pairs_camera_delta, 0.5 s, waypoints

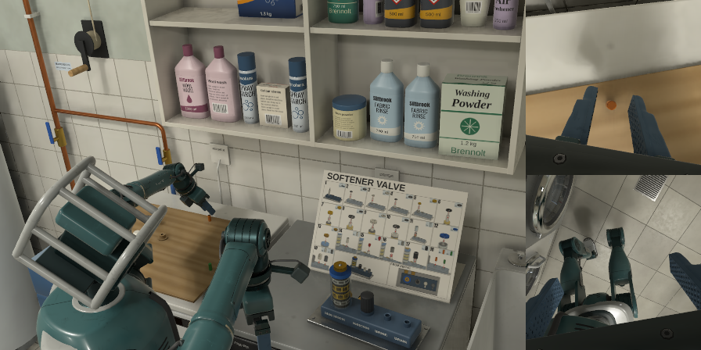R -7 287 1093, 9 89 45, 20 43 -88, 110. L -189 118 2103, 47 60 65, 63 30 -72, 33. Base. Camera 1092, -9 -89 -45

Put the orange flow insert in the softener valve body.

R: position x=+0 y=+0 z=+0 | L: position x=+1 y=+12 z=+5 rotation rx=+0.2 ry=+0.1 rz=+0.7 | base forward=+0 left=+0 turn_left=+0.0
